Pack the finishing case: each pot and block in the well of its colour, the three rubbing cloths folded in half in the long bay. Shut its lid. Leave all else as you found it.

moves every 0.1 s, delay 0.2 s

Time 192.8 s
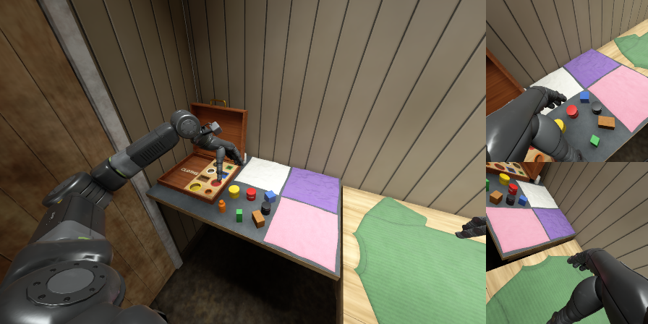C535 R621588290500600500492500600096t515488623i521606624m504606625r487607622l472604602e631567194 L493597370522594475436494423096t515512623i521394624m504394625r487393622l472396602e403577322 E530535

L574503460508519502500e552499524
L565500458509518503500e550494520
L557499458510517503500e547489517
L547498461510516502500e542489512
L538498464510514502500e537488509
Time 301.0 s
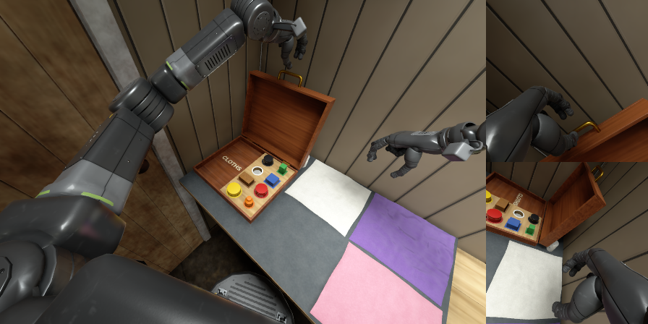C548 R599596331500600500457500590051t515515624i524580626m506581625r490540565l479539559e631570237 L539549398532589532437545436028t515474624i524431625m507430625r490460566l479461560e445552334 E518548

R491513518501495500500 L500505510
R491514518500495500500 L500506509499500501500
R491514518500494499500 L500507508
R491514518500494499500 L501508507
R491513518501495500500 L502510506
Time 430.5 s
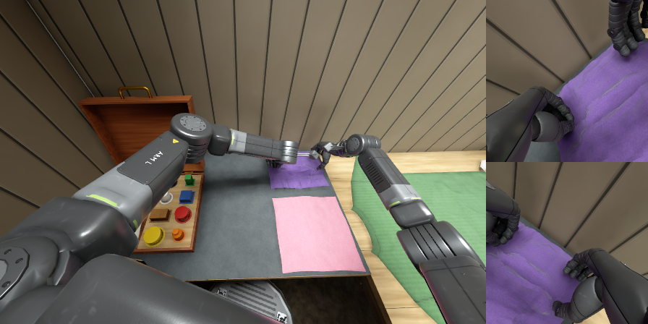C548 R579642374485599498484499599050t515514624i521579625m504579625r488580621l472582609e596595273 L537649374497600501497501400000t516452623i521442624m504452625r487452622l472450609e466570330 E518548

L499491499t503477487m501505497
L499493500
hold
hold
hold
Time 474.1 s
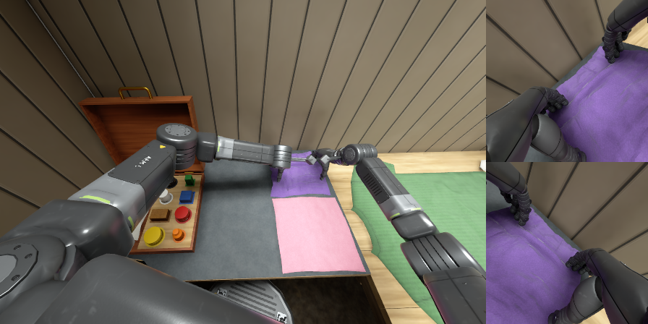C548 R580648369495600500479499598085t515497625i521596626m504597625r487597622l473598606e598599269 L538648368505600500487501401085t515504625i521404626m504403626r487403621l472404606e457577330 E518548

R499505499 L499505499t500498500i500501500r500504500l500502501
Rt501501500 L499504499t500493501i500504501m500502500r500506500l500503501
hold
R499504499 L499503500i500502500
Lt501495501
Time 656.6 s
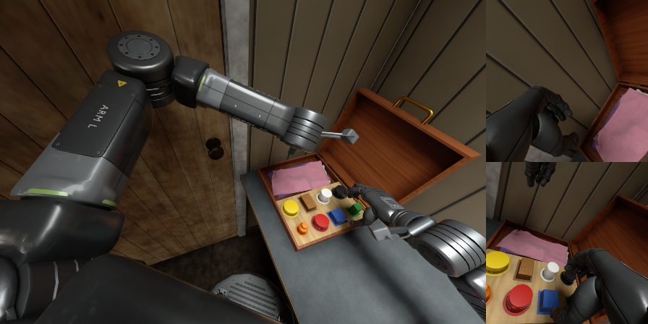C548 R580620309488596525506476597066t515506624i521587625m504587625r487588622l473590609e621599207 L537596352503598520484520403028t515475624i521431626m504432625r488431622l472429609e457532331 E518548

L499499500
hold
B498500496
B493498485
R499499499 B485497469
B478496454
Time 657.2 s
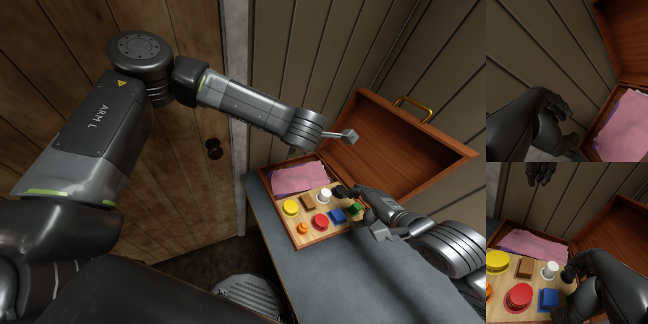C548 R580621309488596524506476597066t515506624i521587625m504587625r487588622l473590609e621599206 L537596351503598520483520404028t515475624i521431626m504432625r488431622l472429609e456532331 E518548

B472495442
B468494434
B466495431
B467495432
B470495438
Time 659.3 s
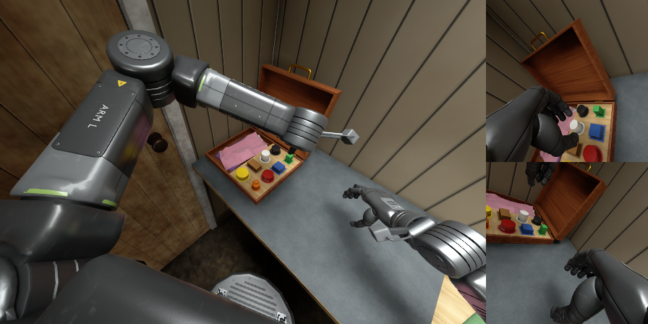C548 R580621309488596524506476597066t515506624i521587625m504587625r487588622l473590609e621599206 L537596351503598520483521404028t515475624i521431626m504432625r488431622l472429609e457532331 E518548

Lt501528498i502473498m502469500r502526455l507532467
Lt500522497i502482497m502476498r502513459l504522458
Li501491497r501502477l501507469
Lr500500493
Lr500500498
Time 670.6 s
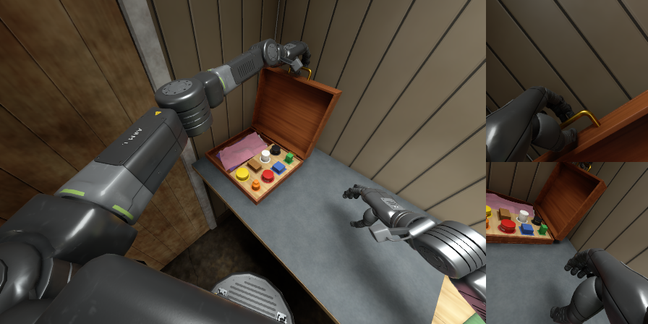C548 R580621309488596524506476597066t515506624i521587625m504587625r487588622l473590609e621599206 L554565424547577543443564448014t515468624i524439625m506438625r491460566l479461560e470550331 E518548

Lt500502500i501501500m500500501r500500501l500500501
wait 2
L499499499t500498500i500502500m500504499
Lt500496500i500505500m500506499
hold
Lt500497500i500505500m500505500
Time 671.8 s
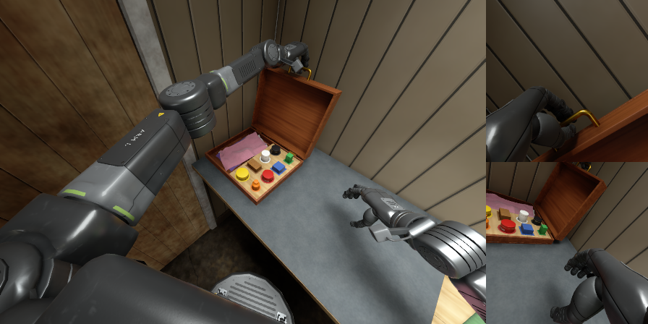C548 R580621309488596524506476597066t515506624i521587625m504587625r487588622l473590609e621599206 L555566425547577543443564448000t515461624i525447626m506448625r490460566l479461560e471551331 E518548

Lt501492497i499507498m500504498r500500498l500500498
Lt502484493i497512496m499508495r500500497
L497498498t502479490i497512495m499510494l501500497
L496497497t502480491m499508495r500500497
L494495495501500499500r500500497l501499497
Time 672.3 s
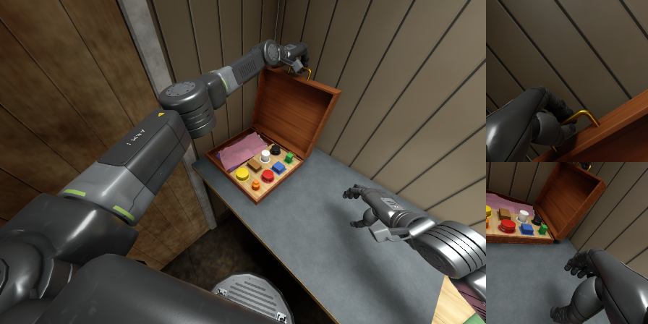C548 R580621309488596524506476597066t515506624i521587625m504587625r487588622l473590609e620599206 L555566425547577543443564448000t515459624i524449625m506451624r490460565l479461558e471551331 E518548

L491494492m499507496r500500497
L487493488501500499500i496510496r500500497l500500498
L484492485502500498500t501481492r500500497l500500498
L482493483
L482494483501501498500r500499498l500499498e471476500
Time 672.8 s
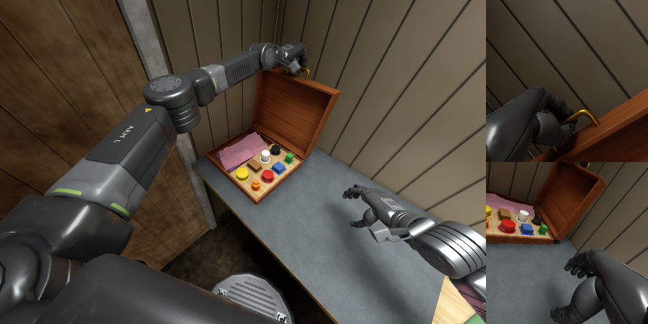C548 R579621308488596524506476597066t515506624i521587625m504587625r487588622l473590609e620599205 L552565422547576544444565449000t516458623i524450625m507452623r491460560l479460555e461548333 E518548

L483495483e471490499
L483496483500500498500
L482496482500500498500t500480491r499499499l500499499
L481496482501500498500
L481497483
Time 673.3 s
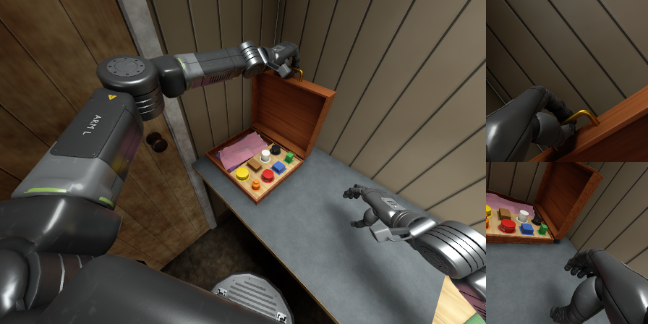C548 R580620308488596524506476597066t515506624i521587625m504587625r487588622l473590609e621599205 L543563415550574546445568450000t516458623i523450625m507453623r491459558l479459552e444542333 E518548

L481498483502500499500r500499499l500500499
L482498483502501499500
L481499483501501498500r500499499
L481499483501500498500
L481500482501500499500i498509496
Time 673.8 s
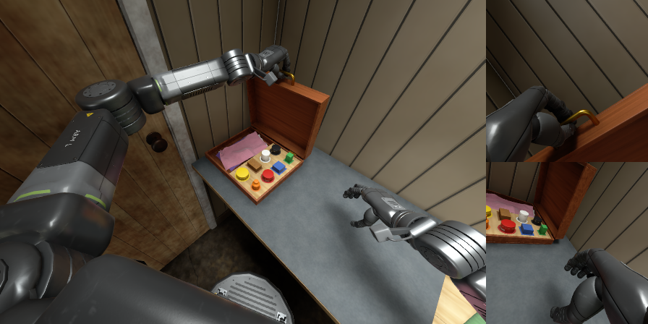C548 R580620308488596524506476597066t515506624i521587625m504587625r487588622l473590609e621598205 L534563406552571548447570452000t516459624i523450625m507453623r490458556l478458551e429552332 E518548

L482501483502500499500r500499500
L482501483t499480491i498508497
L482502483501501498500
L482502483501501498500
L481503482501500499500
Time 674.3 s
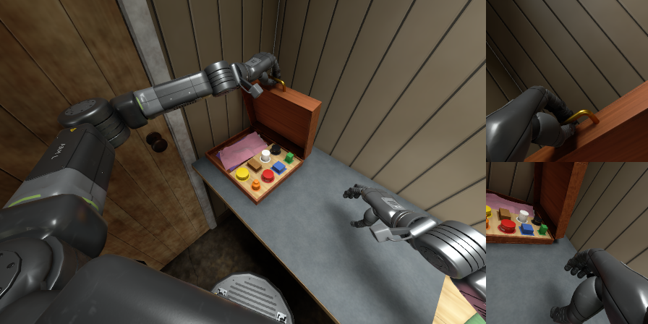C548 R580620308488596524506476597066t515506624i521587625m504587625r487588622l473590609e621598205 L525565398553569549449573454000t516459624i524450625m507453623r490457556l478458551e417559328 E518548

L482504483501500499500t499479491
L482504483502500498500
L482505483
L482506483501501499500
L483506483501501499500
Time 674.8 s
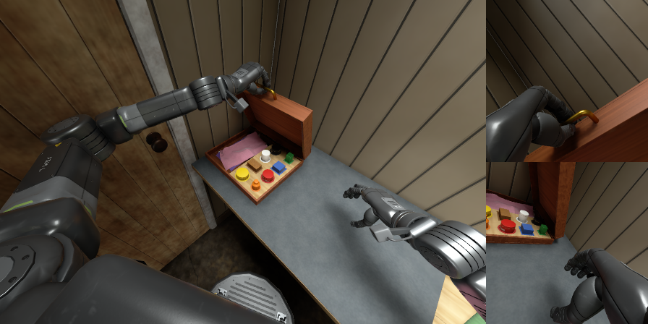C548 R580620308488596524506476597066t515506624i521587625m504587625r487588622l473590609e621598205 L517569390555566551451575456000t516459624i524450625m507453623r490457556l478458551e407567322 E518548

L483507483501500499500
L483508484501500498500
L483508484i498507497
L483509484502500499500
L484510484502500499500t498478491
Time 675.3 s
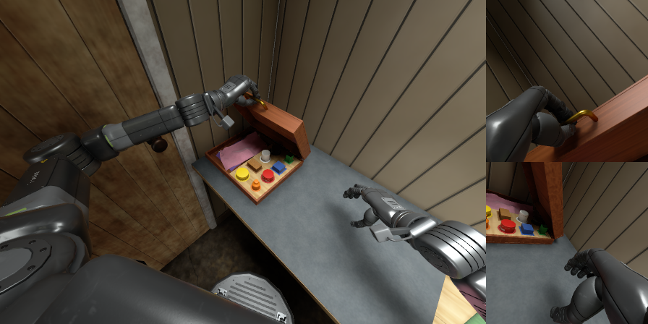C548 R580620308488596524506476597066t515506624i521587625m504587625r487588622l473590609e621598205 L509574382557563552453578457000t516460624i524450625m507453623r490457556l478458551e399573314 E518548

L486510485501501499500
L488508488501501499500
L491505491e493503490
L494503493t498479490e495500494
L496500495e497499497
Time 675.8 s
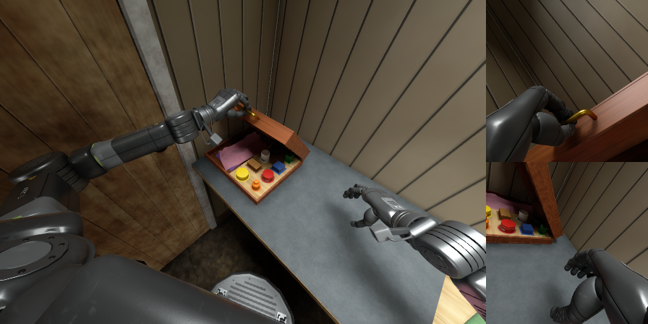C548 R580620308488596524506476597066t515506624i521587625m504587625r487588622l473590609e621599205 L502580376559560554455580460000t516459624i524450625m507453623r490457556l478458551e392579306 E518548

Le498499499
Lm498506497
hold
L498497497t498480491
L497498496500500499500t498481492i498507498
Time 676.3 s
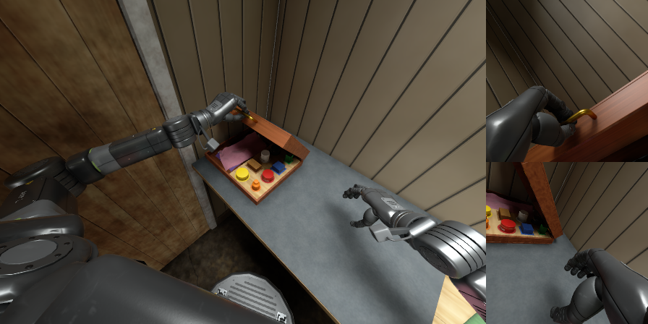C548 R580620308488596524506476597066t515506624i521587625m504587625r487588622l473590609e621599205 L500582375559560554455580460000t516459624i524450625m507453623r490457556l478458551e391581305 E518548

L496500495t498482493i498506498m501505498
L494504493m501504498e496502494
L491507492501500500500t498482493e494504490
L489512490501500499500t498481492e493509486
L488515489501500499500
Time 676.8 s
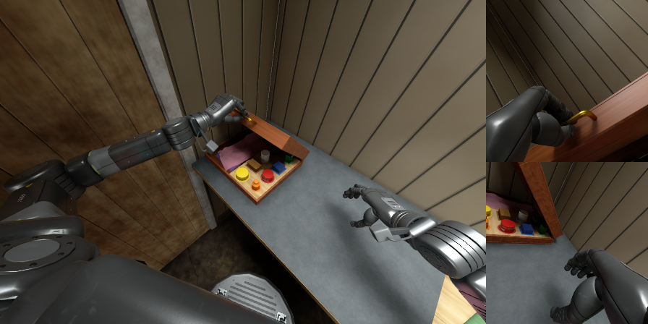C548 R580620308488596524506476597066t515506624i521587625m504587625r487588622l473590609e621599205 L499583374559559554456580460000t515461624i524449626m506455623r490457556l478458551e390582303 E518548

L488517489501500499500i499506498
L489517490501500499500
L489517490501500499500
L490518490501501499500
L490518491501501499500
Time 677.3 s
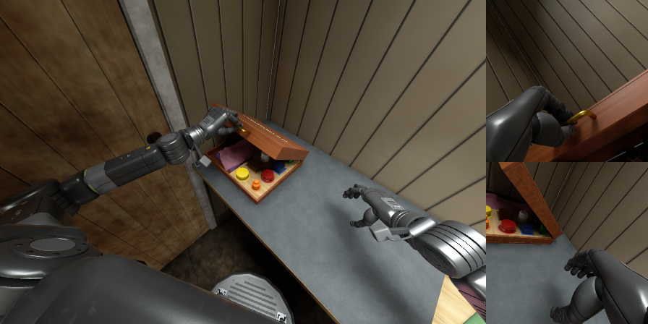C548 R580620309488596524506476597066t515506624i521587625m504587625r487588622l473590609e621599206 L494591370561557556458582462000t515461624i525450626m506455623r490457556l478458551e388590295 E518548

L490518491501500499500
L491518491501500499500
L491518492501500499500
L492519493501500499500
L492521493502500499500
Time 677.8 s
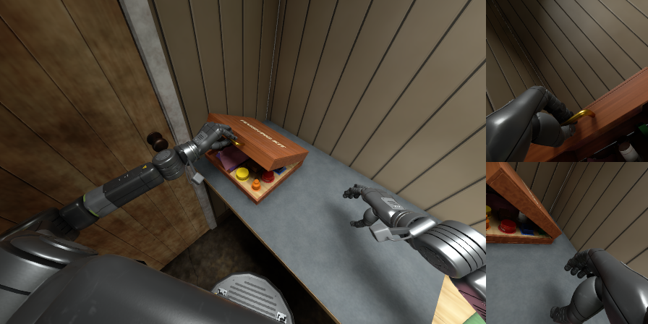C548 R580620309488596524506476597066t515506624i521587625m504587625r487588622l473590609e621599206 L489600365562554557460584464000t515460624i525450626m506455623r490457556l478458551e388600282 E518548

L493520494
L493520494501500499500
L493520495501500499500
L494520495501500499500
L495520495501500499500
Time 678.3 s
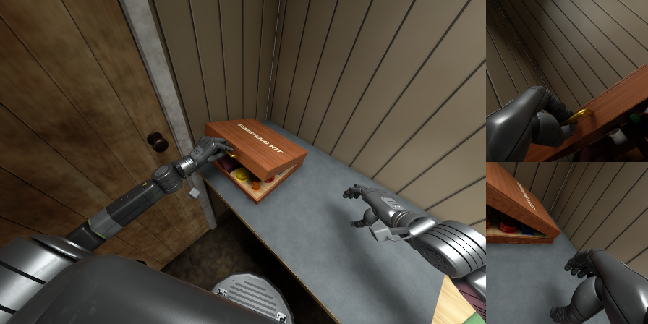C548 R580620309488596524506476597066t515506624i521587625m504587625r487588622l473590609e621599206 L485611361564551558462586466000t515460624i525450626m506454623r490457556l478458551e393611269 E518548

L495520496501500499500
L496519496501500499500
L496517497501500499500e516512485
L497513498e514510489
L498511498501500500500e509506493
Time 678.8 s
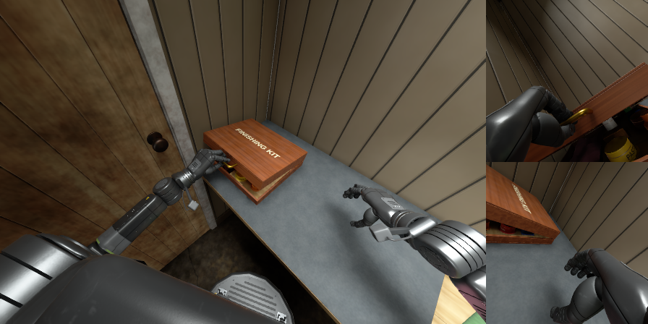C548 R580620309488596524506476597066t515506624i521587625m504587625r487588622l473590609e621599206 L482622359565548559464588467000t515459624i525450626m506454623r490457556l478458551e400619260 E518548

L499508499
L499504500
L499502500
L500500500500500500500
hold
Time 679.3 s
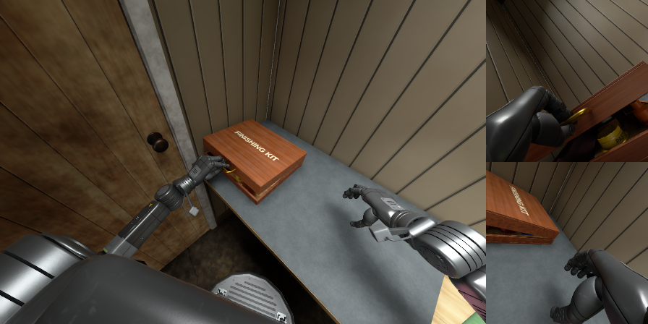C548 R580620309488596524506476597066t515506624i521587625m504587625r487588622l473590609e621599206 L481628358565547560465588469000t515459624i525450626m506454623r490457556l478458551e404622256 E518548

hold
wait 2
L500500501t499483494
L501501501
L502500501
Li497506498
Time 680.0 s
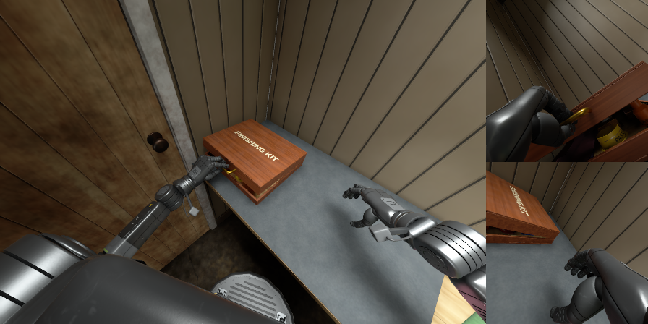C548 R580620309488596524506476597066t515506624i521587625m504587625r487588622l473590609e621599206 L481628358565547560465588469000t515459624i525450626m506454623r490457556l478458551e405623256 E518548

L501499501t498483493i497507498
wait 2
L500501501
L500502500
L500503500500500499500
L499504500
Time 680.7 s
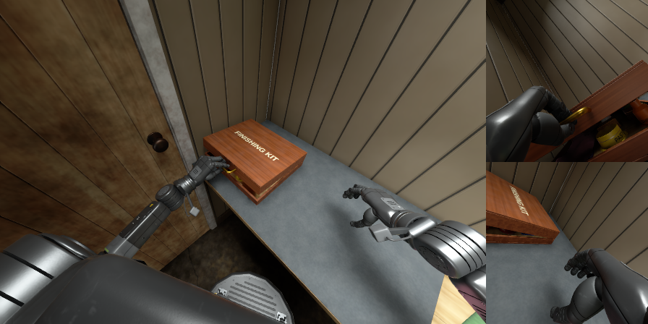C548 R580620309488596524506476597066t515506624i521587625m504587625r487588622l473590609e621599206 L481628358565547560465588469000t515458624i524450626m506454623r490457556l478458551e405623256 E518548

L499504500
L499504499
L499504499501500500500
L499505500
L499504499
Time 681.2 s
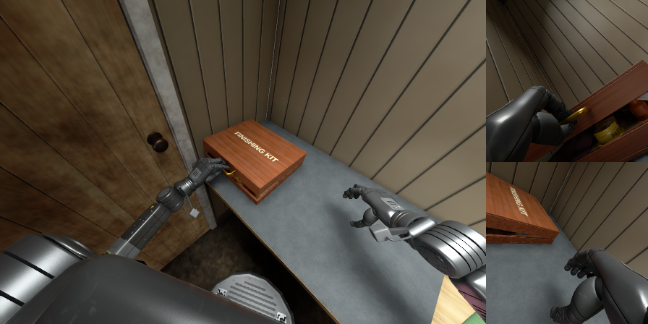C548 R580620309488596524506476597066t515506624i521587625m504587625r487588622l473590609e621599206 L481630358566546560466589469000t515458624i524450626m506453623r490457556l478458551e406624255 E518548

L499504499
L499505499
L499504499
L499504499500500499500
L499504499
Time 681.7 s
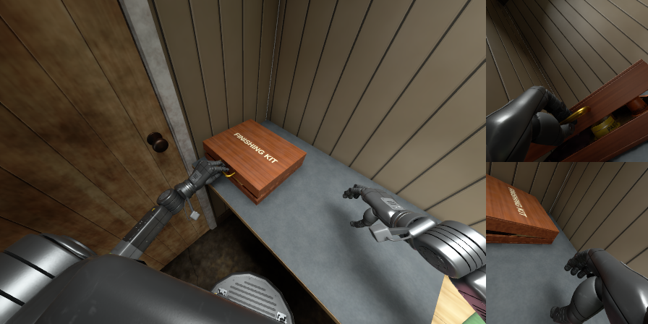C548 R580620309488596524506476597066t515506624i521587625m504587625r487588622l473590609e621599206 L481633357566545560466589470000t515458624i524450626m506453623r490457556l478458551e408625253 E518548

L499504499
L499504499
L499504499501500500500
L499504499
L499504499
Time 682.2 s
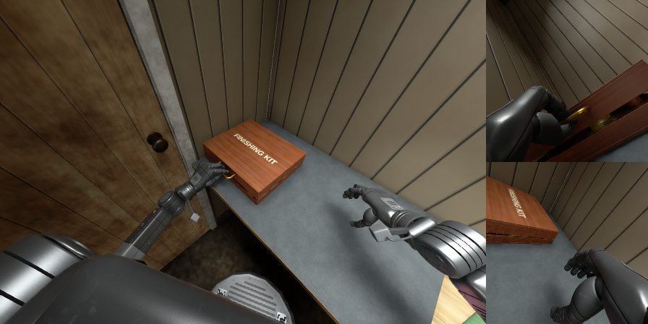C548 R580620309488596524506476597066t515506624i521587625m504587625r487588622l473590609e621599206 L480636357566545560467589470000t515458624i524450626m506453623r490457556l478458551e410626252 E518548

L499504499
L499504499
L499504499
L499503499500500499500t497484494i499506498
L499503499
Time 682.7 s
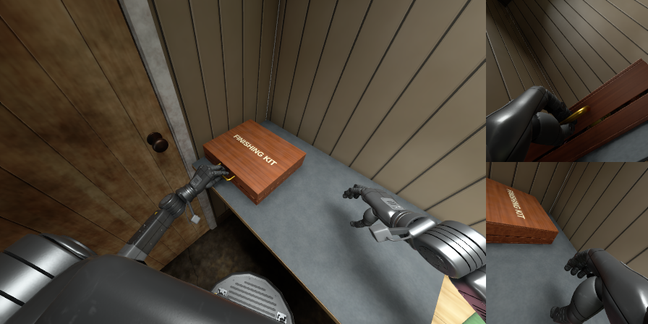C548 R580620309488596524506476597066t515506624i521587625m504587625r487588622l473590609e621599206 L480639357566544561467590471000t515458624i524450626m506453623r490457556l478458551e412627252 E518548

L499502499t497484493
L499502499i497508497m499506497
L500499500
hold
L499499500
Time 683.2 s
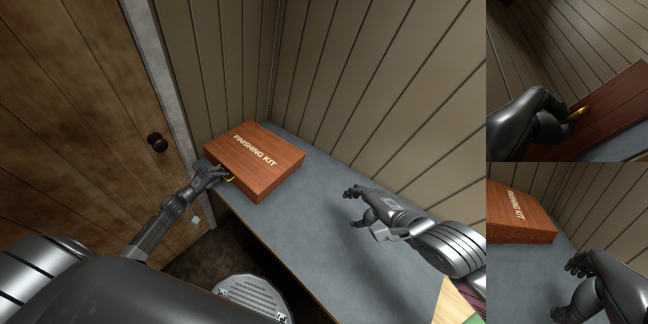C548 R580620309488596524506476597066t515506624i521587625m504587625r487588622l473590609e621599206 L480640357567543561468590471000t515457624i525449626m506453624r490457556l478458551e413627252 E518548

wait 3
L498499498t498488495i498505498m500504498
L497498498t499496499i499502500m500501500
L496498497t500501500i500499500m500499500
L496498497i500501500
L496498497t500500499i500501499
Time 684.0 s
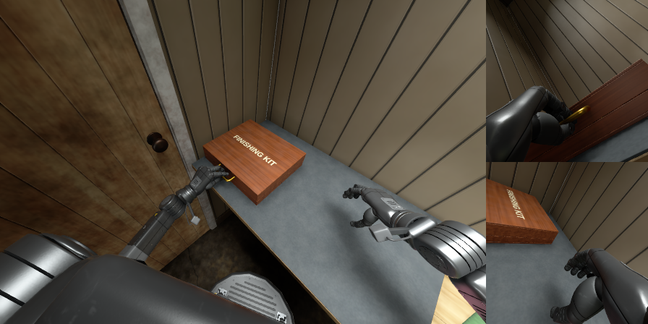C548 R580620309488596524506476597066t515506624i521587625m504587625r487588622l473590609e621599206 L480640356566543561468590470000t515458624i524449626m504454624r490457556l478458551e412627251 E518548

L496499497t499497499i500502499
L497499498t499501499i500496500m500497500
Lt499508500i500492499m500488501r500501502l500501501
Lt499516500i499486499m500482501r500502506l501502505
Lt500514500i499488499m502481500r500501504l500501504
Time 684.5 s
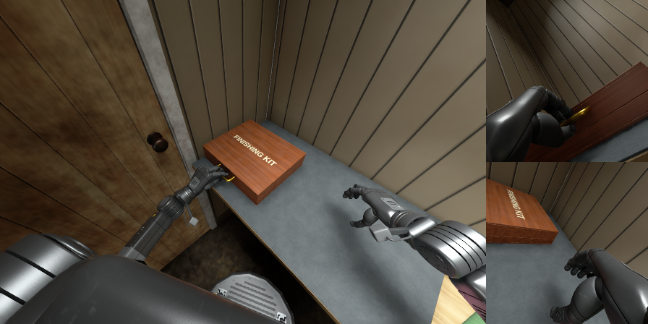C548 R580620309488596524506476597066t515506624i521587625m504587625r487588622l473590609e621599206 L479639355566543561468590471000t515461624i525446626m504451624r490457556l478458551e411627250 E518548

Lt501506500i499494500m502492500r500503504l501502504
Lt501499500m501499500r500502504l500501504
Ll501501504
Lt500499500i500499500
L498499499i500499500r500500502
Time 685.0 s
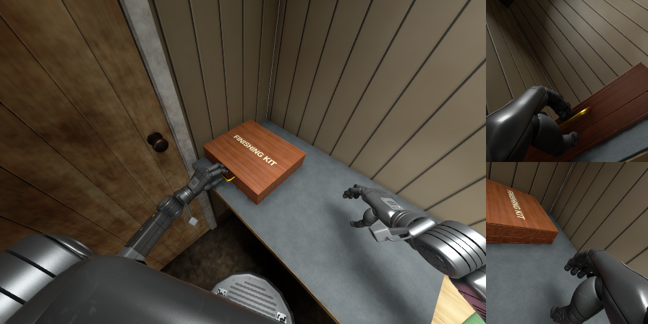C548 R580620309488596524506476597066t515506624i521587625m504587625r487588622l473590609e621599206 L478639355566543561468590471025t515474624i524433625m506433625r490461563l478461557e411626250 E518548

L497498498t500503500i500497500m500498500r500499501
L495496496i500498500r500499501
L493495495t500504500i500497500m500496500
L491493493
L490492491t500503500i500497500m500497500
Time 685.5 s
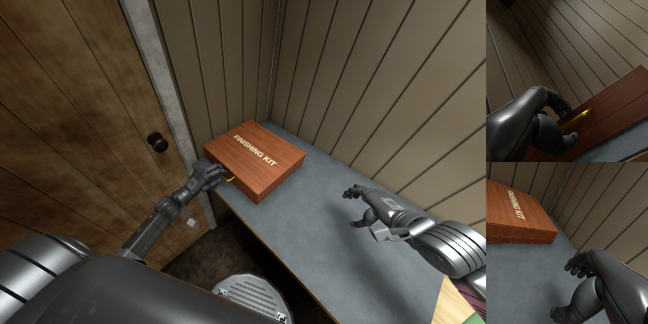C548 R580620309488596524506476597066t515506624i521587625m504587625r487588622l473590609e621599206 L477638354566544561468590471029t515475624i524431625m506431625r490460566l479461559e410626249 E518548

L489489490t500503500i500497500m500497500
L488487490t500503500i500497500m500497500
L488485490t500503500i500497500m500497500
L489483491t500503500i500497500m500497500
L490482492t500503500i500497500m500497500
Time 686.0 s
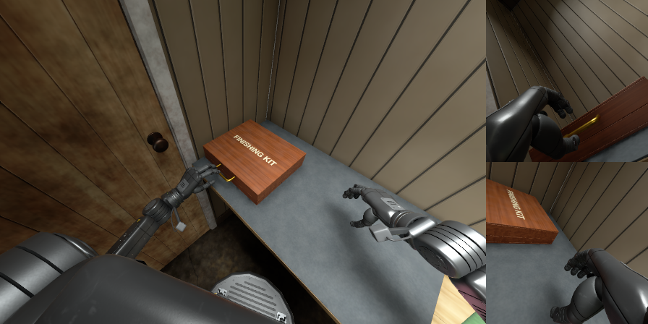C548 R580620309488596525506476597066t515506624i521587625m504587625r487588622l473590609e621599206 L471632348566544561468590471038t515480624i524426625m506426625r490460566l479461559e405622244 E518548

L491482493
L493484494
L495487496
L497491498
L498495499
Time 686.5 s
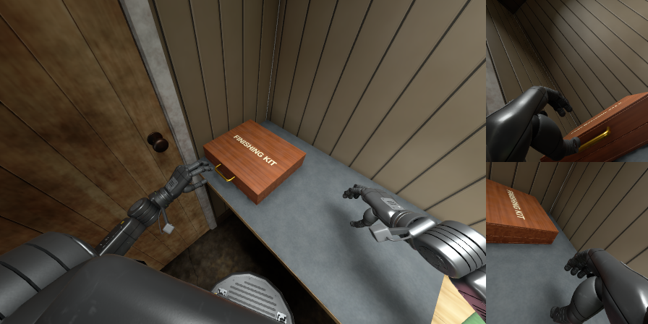C548 R580620309488596525506476597066t515506624i521587625m504587625r487588622l473590609e621599206 L466623344566544561468590471045t515483624i524423625m506423625r490460566l479461559e398617239 E518548

hold
L500499501501500500500
hold
hold
hold
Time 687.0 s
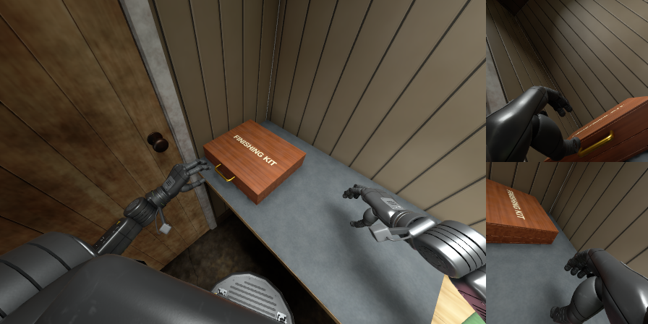C548 R580620309488596524506476597066t515506624i521587625m504587625r487588622l473590609e621599206 L465621343567543561468590471045t515483624i524423625m506423625r490460566l479461559e397615238 E518548

hold
L500501502
hold
hold
hold
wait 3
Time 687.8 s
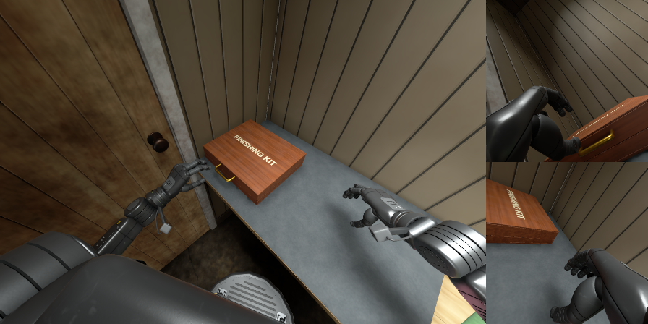C548 R580620309488596525506476597066t515506624i521587625m504587625r487588622l473590609e621599206 L465622343567543561468590471045t515483624i524423625m506423625r490460566l479461559e397615238 E518548

hold
hold
hold
hold
hold
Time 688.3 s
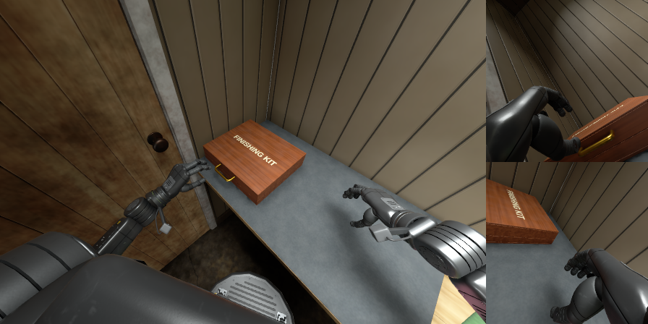C548 R580620309488596525506476597066t515506624i521587625m504587625r487588622l473590609e621599206 L465622343567543561468590471045t515483624i524423625m506423625r490460566l479461559e397615238 E518548

done
